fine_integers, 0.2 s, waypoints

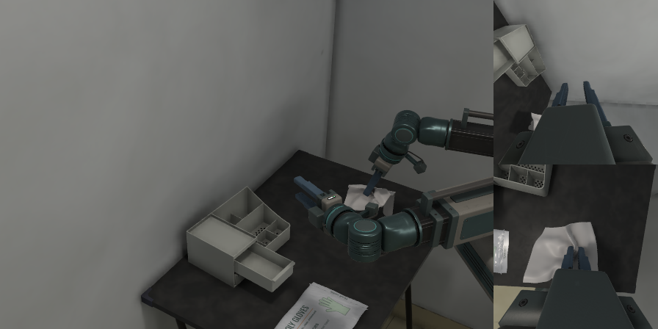R 418 395 166, 26 20 -94, 72 -69 5, 8. L 207 651 358, 95 27 -13, 11 9 99, 30. Camera -949 1006 1244, 81 -16 -56, -20 -98 -1
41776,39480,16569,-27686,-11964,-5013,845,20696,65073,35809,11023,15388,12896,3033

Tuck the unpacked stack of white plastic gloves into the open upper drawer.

41777,39477,16620,-27697,-11967,-4978,603,20693,65066,35824,11022,15391,12893,3033
